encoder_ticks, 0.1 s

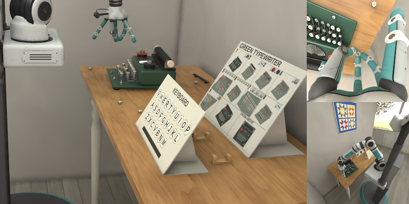R joints -46 26 104 -5 47 -4, 449 380 158, 9 0 -100, 61 79 6, 11, tips 0 -13 146, 102 -33 139, 8 12 146, -8 11 146, -99 -32 140. Torso joints 669. Base. Camera 26 -1667 580, 27 90 -33, 96 -27 7
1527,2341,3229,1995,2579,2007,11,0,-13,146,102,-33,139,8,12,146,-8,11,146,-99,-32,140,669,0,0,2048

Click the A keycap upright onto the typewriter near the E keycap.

1535,2315,3306,1912,2500,2280,0,0,-9,144,102,-33,139,5,8,144,-5,7,144,-98,-32,140,669,0,0,2048
